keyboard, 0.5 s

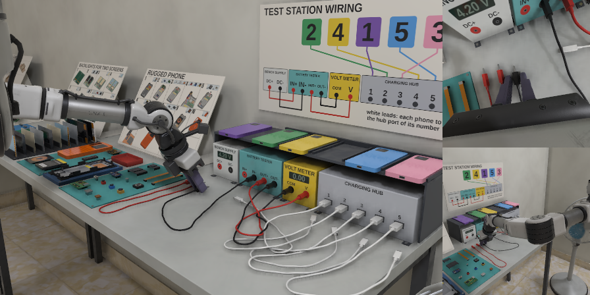R -62 390 1018, 40 87 30, 60 0 -80, 18. Camera 407, 0 27 96, 100 1 0

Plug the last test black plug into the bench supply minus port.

> x18
